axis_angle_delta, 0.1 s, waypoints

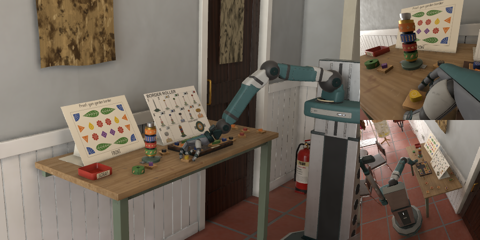R 699 -414 17, 70 13 -70, 19 -98 0, 35, tips 15 12 124, 15 81 125, 7 43 74. Base. Camera 2266 896 674, -74 -64 -23, -66 76 0

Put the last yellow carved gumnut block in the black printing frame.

position: -0.1 -0.1 -0.4; gripper: 3.6; thumb: 0.0 -0.1 0.0; index: 0.0 0.1 0.0; middle: 0.0 0.0 0.0
base: 0.0 0.0 0.0
